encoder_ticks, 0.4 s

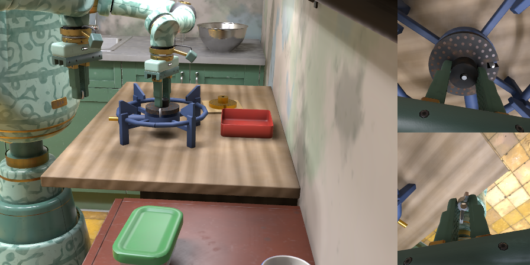R joints 110 39 -102 130 -113 97 -113, 345 -128 179, 0 0 -100, -11 -99 0, 14. L joints 81 39 -84 117 114 -112 115, 403 143 101, 0 0 -100, 2 -100 0, 33. Torso joints 353. Base. Camera 1098 -969 473, -43 84 -34, 88 47 2
3303,2486,890,3527,767,3146,760,14,2968,2496,1091,3381,3351,771,3355,33,353,0,0,2048

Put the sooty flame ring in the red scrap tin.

3303,2487,890,3528,767,3147,761,0,3055,2501,1108,3395,3467,727,3377,0,353,0,0,2048
